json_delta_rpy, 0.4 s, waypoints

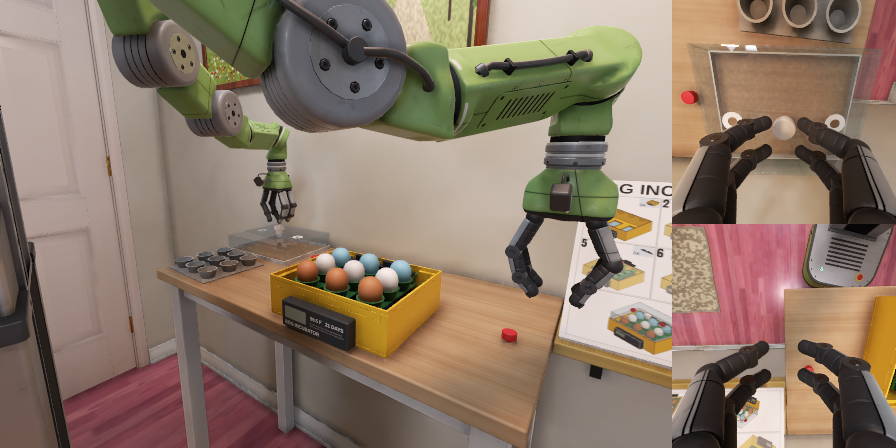R 438 -314 151, 0 0 -100, -21 98 0, 31, tips 18 -24 147, 18 23 147, -18 24 147, -18 -24 147. L 516 496 108, 0 0 -100, -23 97 0, 27, tips 18 22 147, 18 -21 147, -18 -22 147, -18 21 147. Base. Camera -36 -443 320, 63 75 -21, 76 -65 0

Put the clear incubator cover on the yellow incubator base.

{"right": {"position": {"x": 0.0, "y": -0.1, "z": 0.0}, "rotation": {"roll": 0.1, "pitch": 0.0, "yaw": 0.0}, "thumb": {"thumb_x": 0.0, "thumb_y": 0.5, "thumb_z": -0.2}, "index": {"index_x": 0.0, "index_y": -0.1, "index_z": 0.0}, "middle": {"middle_x": 0.0, "middle_y": -0.5, "middle_z": 0.3}, "ring": {"ring_x": 0.0, "ring_y": 0.6, "ring_z": 0.2}}, "left": {"position": {"x": 0.5, "y": -0.9, "z": -28.7}, "thumb": {"thumb_x": 0.0, "thumb_y": 0.2, "thumb_z": 0.1}, "index": {"index_x": 0.0, "index_y": 0.4, "index_z": 0.5}, "middle": {"middle_x": 0.0, "middle_y": 0.3, "middle_z": 0.5}, "ring": {"ring_x": 0.0, "ring_y": 0.5, "ring_z": 0.6}}, "base": {"forward": -0.1, "left": 0.0, "turn_left": 0.0}}
